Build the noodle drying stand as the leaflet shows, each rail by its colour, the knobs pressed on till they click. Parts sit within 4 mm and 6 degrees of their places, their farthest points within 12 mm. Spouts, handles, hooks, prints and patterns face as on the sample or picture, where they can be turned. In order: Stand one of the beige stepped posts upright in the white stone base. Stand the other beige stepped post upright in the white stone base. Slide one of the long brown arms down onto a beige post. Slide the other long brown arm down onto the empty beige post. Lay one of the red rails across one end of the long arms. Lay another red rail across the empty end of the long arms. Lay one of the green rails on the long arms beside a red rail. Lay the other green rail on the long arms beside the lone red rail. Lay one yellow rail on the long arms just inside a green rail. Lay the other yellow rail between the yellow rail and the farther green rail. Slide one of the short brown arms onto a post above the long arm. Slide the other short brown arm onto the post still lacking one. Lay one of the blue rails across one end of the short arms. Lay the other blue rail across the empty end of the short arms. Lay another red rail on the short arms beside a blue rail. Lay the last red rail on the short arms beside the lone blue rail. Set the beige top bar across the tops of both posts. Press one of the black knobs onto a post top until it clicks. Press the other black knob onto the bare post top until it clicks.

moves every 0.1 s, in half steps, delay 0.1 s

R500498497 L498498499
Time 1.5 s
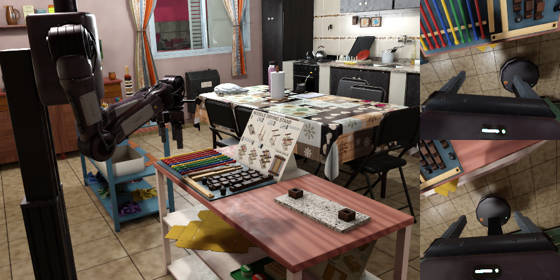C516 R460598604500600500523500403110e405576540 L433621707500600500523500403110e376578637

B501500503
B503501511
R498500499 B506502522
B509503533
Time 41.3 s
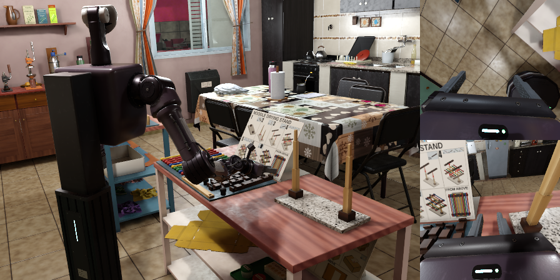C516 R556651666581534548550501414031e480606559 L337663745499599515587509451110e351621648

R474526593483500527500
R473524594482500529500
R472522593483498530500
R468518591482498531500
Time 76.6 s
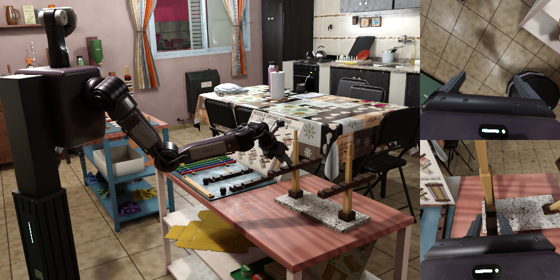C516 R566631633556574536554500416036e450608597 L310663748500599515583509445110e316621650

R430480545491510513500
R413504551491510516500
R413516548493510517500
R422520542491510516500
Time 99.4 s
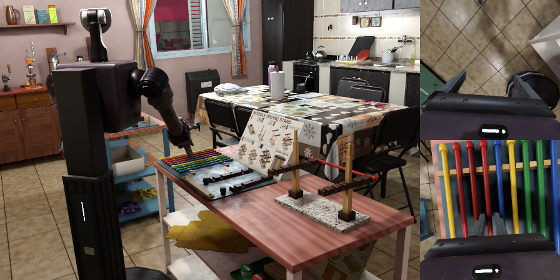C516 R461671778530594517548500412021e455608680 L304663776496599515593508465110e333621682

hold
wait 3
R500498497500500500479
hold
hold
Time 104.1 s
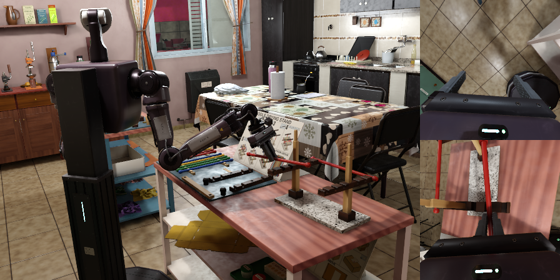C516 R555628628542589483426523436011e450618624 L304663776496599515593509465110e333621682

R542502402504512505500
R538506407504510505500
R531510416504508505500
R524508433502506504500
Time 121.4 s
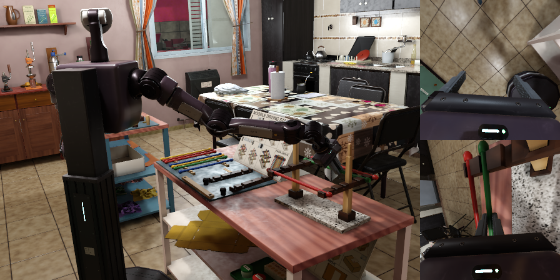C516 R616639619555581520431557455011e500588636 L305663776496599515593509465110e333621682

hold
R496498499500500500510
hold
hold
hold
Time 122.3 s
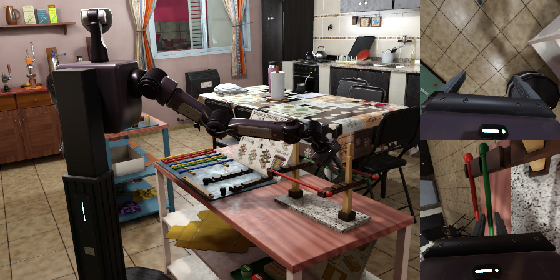C516 R614638619554581520431557455021e499589637 L305663776496599515593509465110e333621682

R465468490
R458474489497498500500
R454480489494496501500
R450484491492496501500
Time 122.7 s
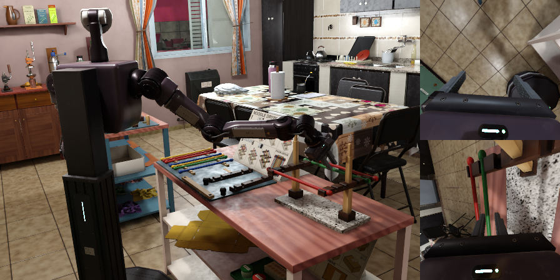C516 R607632617554582519432556453021e495595641 L304663776496599515593509465110e333621682

R447484491489496502500
R443486493489494502500
R441490496489494502500
R439492502488494503500
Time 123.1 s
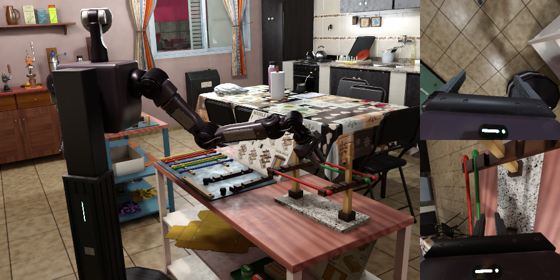C516 R595629615553584514433551446021e487602644 L305663776496599515593509465110e333621682

R435492507485492504500
R432494515485490504500
R430496525484488505500
R430498538482486507500
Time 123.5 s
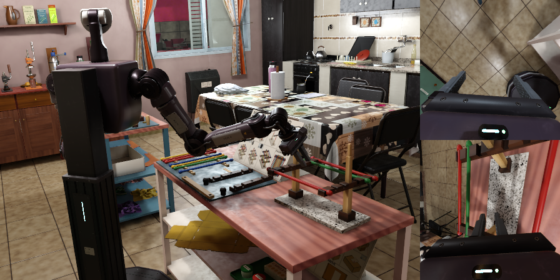C516 R581628618550586508436543437021e476610646 L304663776496599515593509465110e333621682

R432500549481484506500
R436504564481482506500
R439506580482478507500
R445510589485478507500
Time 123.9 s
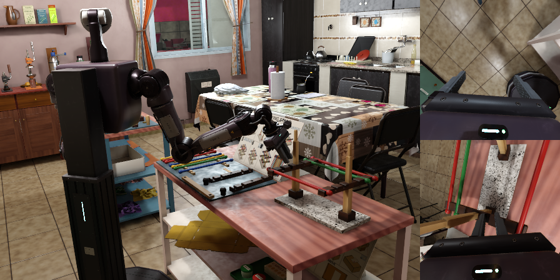C516 R566628631545589501443529423021e462617645 L304663776496599515593509465110e333621682

R452514593486478505500
R453516595489478505500e467508484
R453518595489476505500e475504487
R455518596490476503500e483502483
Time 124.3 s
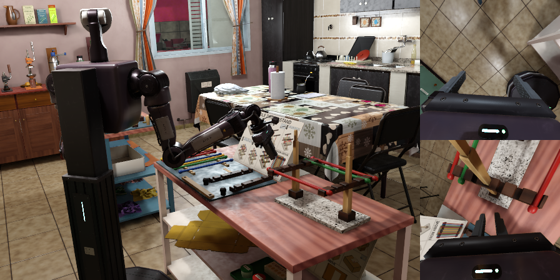C516 R555632652542591499456519412021e452620640 L304663776496599515593509465110e333621682

R454518593492478504500e489502482
R452520593494478505500e493500485
R450520592495476504500
R448522591498476503500
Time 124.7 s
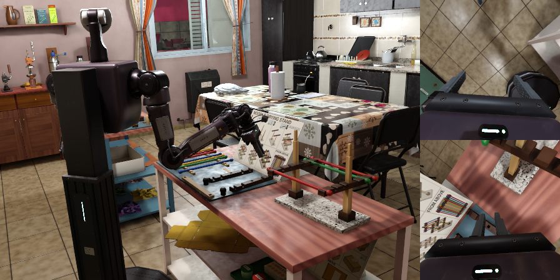C516 R545636673539592499472511405021e449620635 L304663776496599515593509465110e333621682

R445522589498478503500
R442520586498478503500
R440520585498478503500
R440520585498478503500
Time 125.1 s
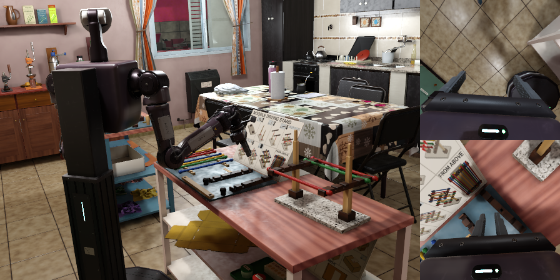C516 R532641693537593504489508401021e449620633 L304663776496599515593509465110e333621682

R437520583498478503500
R436520582498478503500
R434520581498478503500
R431520578499478504500
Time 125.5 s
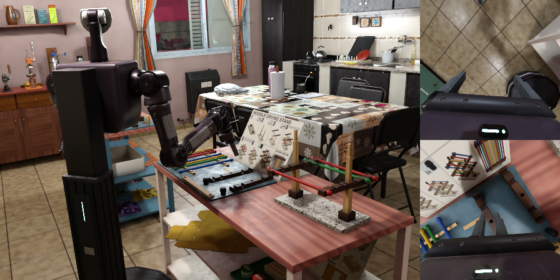C516 R518646712534594507505505400021e452619634 L304663776496599515593509465110e333621682

R429518577499480504500
R427518576498480503500
R427518573499478502500
R425520572499478502500
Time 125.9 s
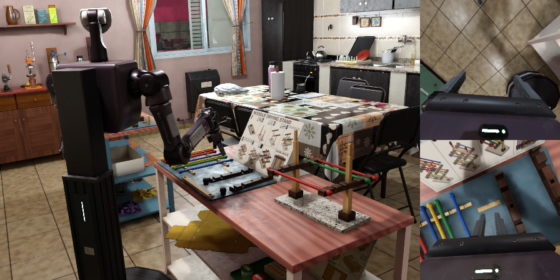C516 R502651729531595510521504402021e455619640 L304663776496599515593509465110e333621682

R425520572497480500500
R424520571498480499500
R423520568500478500500
R428520559500482500500
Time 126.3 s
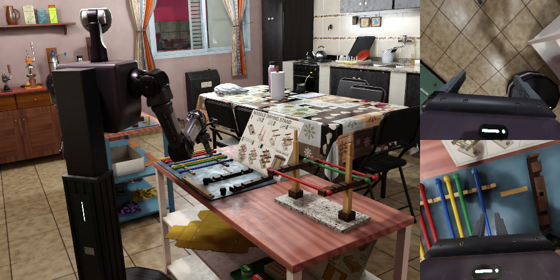C516 R485656746529595513537501407021e458618649 L304663776496599515593509465110e333621682

R435520552500486500500
R452516539500488500500
R470508525500492500500
R482504514500496500500
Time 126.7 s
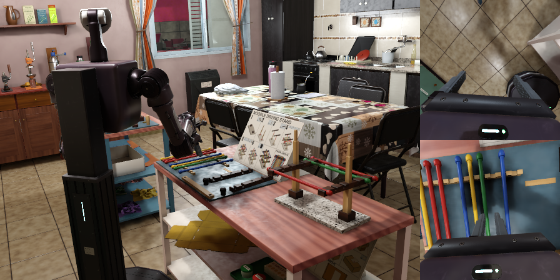C516 R473660756528595515546500411021e459616657 L304663776496599515593509465110e333621682

R491502506
R496500502
hold
hold
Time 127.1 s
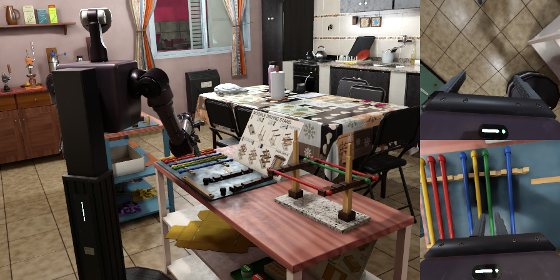C516 R471660758528595515547500412021e459616659 L304663776496599515593509465110e333621682

hold
R500498497500498500500
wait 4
R502500497
R505502496
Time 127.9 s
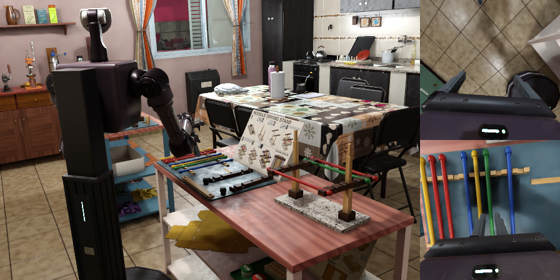C516 R471660758528595516548500412021e458616659 L304663776496599515593508465110e333621682

hold
hold
hold
R501512498
R501528498
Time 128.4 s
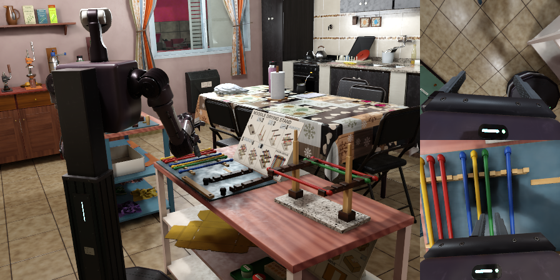C516 R471661758528595516548500412021e459616659 L304663776496599515593509465110e333621682

R501540498
R501544498
R500536497
R500526497
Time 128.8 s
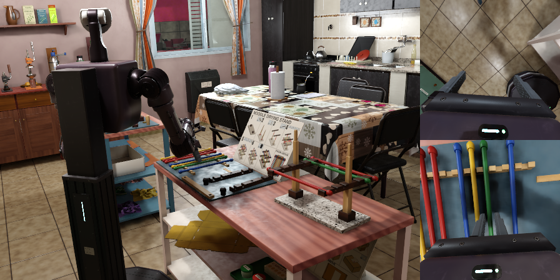C516 R472669758528595515548500412021e459616659 L304663776496599515593509465110e333621682

hold
R500502497
hold
hold
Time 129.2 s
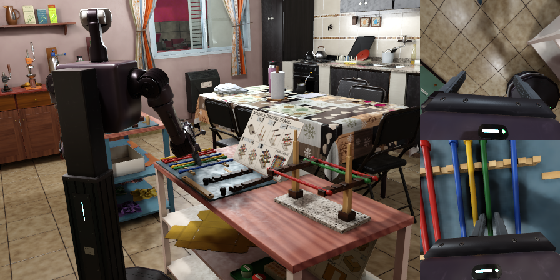C516 R471673758528595516548500412021e460615659 L304663776496599515593509465110e333621682

hold
R501498498500500500479
hold
hold
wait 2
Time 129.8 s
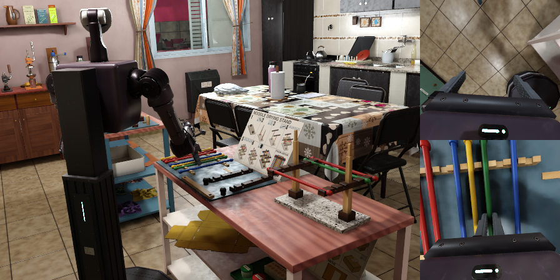C516 R472673758528595515548500412011e460615659 L304663776496599515593508465110e333621682

hold
R500490500
R498474499
R505452494503502500500
R516434485503506500500
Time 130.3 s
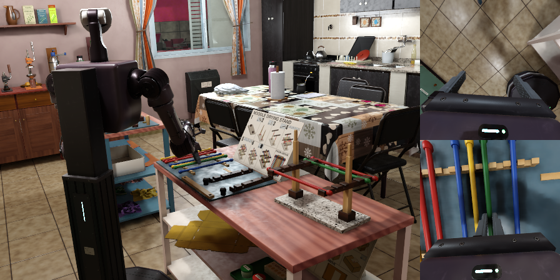C516 R471670758528595516548500412011e459616659 L304663776496599515593509465110e333621682

R532428469505512504500
R550438448508520506500
R562452432509526504500
R567464422510528503500
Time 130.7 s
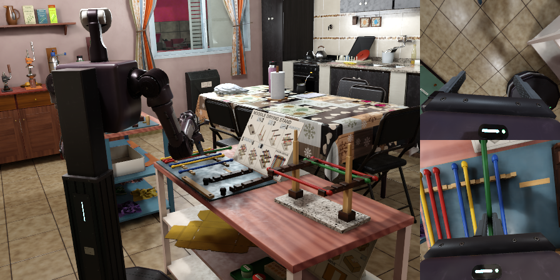C516 R478656751527595517539505408011e458617652 L304663776496599515593508465110e333621682

R567472418509530501500
R567476415507532500500e484506451
R565476414507534500500
R565478411506534499500
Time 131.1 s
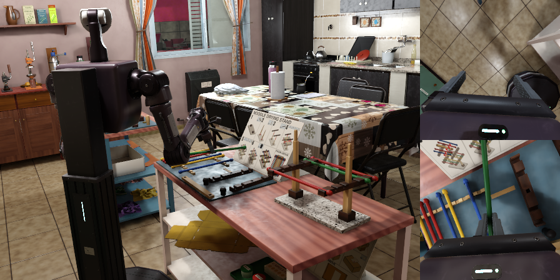C516 R493649734530594518517513402011e454619639 L304663776496599515593508465110e333621682

R563480410504534498500
R560480408505534496500
R558480406504534495500
R560480405504534495500
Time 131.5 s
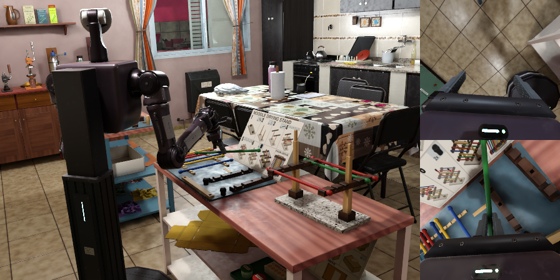C516 R507645714535593513492517402011e449619629 L304663776496599515593509465110e333621682

R557478405504534495500
R555478404501534496500
R555478404499534494500
R555478404500534493500
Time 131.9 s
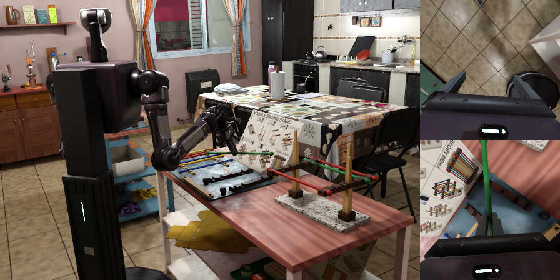C516 R520640692540591506467520408011e445618622 L304663776496599515593509465110e333621682

R553478403500532493500
R553478403499530494500
R555478404498528493500
R558478406498526493500
